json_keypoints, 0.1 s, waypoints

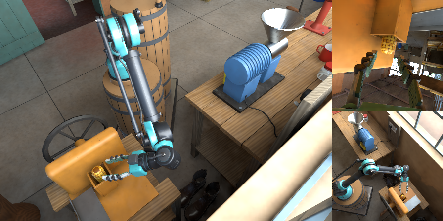R 863 75 841, 9 -92 -37, 100 10 -1, 55. Camera 1171 380 1621, -62 -12 -78, -12 99 -6
{"arm": {"points": [851.8, 186.3, 885.4, 825.2, 71.6, 841.2, 899.9, 79.0, 840.8]}}

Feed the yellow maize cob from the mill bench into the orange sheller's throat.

{"arm": {"points": [854.7, 209.7, 971.1, 818.3, 103.5, 907.3, 912.9, 113.5, 907.6]}}
